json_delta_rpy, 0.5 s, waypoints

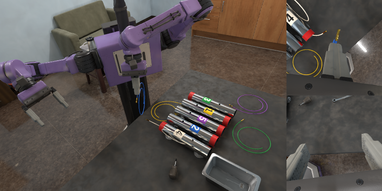R 410 -393 308, 58 40 -70, 57 -82 0, 94. L 399 -64 280, 28 -13 -95, -41 -91 0, 0. Base. Camera 959 -167 737, -74 17 -65, 33 94 -13

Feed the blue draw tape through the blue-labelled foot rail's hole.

{"right": {"position": {"x": 0.1, "y": 0.2, "z": 0.0}}, "left": {"position": {"x": 24.3, "y": 51.4, "z": -5.7}, "rotation": {"roll": 2.8, "pitch": 6.0, "yaw": -6.1}}}
